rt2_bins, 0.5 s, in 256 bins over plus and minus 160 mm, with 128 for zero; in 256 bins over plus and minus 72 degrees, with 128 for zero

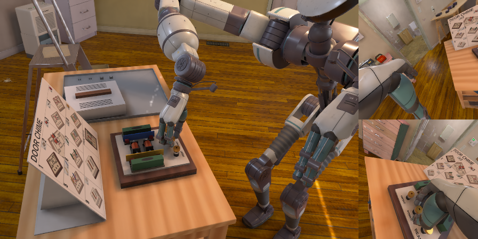R 644 -182 64, -1 -3 -100, 96 27 -2, 26, tips 21 35 153, 34 81 155, 9 82 155. L 617 291 295, 0 0 -100, -100 -9 0, 119, tips 22 14 152, 30 -130 154, 6 -130 154. Base. Camera 1180 470 732, -54 -62 -57, -78 63 5

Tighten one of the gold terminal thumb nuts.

0 128 127 128 128 128 183 198 128 128 128 128 128 128 128 128 128 128 128 128 128 128 128 0 128 128 128 128 128 128 128 128 128 128 128 128
